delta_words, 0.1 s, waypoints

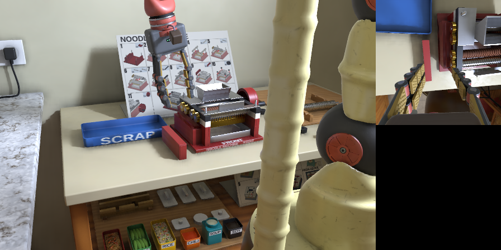R -26 274 872, 18 98 7, 90 -19 40, 58. Camera 432, 0 38 92, 100 0 0

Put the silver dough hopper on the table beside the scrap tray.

R right 57 up 36 away 77 tipnear 3 tipleft 6 open 48
